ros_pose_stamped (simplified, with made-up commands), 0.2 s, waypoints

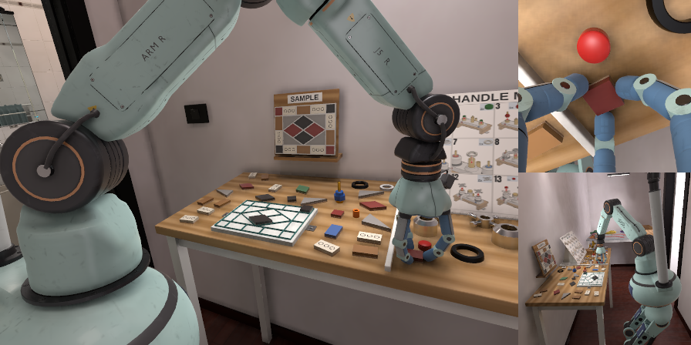R 299 -426 15, 0 -1 -100, -86 -51 0, 28, tips 0 -23 147, 16 9 147, -21 12 147. Base. Camera -230 -426 348, 81 49 -30, 49 -87 -11
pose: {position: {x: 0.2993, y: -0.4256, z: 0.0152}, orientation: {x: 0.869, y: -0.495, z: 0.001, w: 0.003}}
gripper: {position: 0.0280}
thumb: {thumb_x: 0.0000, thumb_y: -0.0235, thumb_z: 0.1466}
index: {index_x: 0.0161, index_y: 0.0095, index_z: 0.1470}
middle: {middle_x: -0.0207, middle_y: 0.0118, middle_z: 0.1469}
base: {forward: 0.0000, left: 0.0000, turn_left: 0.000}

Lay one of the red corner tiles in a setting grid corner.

pose: {position: {x: 0.2995, y: -0.4256, z: 0.0144}, orientation: {x: 0.869, y: -0.495, z: 0.002, w: 0.003}}
gripper: {position: 0.0104}
thumb: {thumb_x: 0.0000, thumb_y: -0.0125, thumb_z: 0.1426}
index: {index_x: 0.0071, index_y: 0.0045, index_z: 0.1410}
middle: {middle_x: -0.0077, middle_y: 0.0049, middle_z: 0.1409}
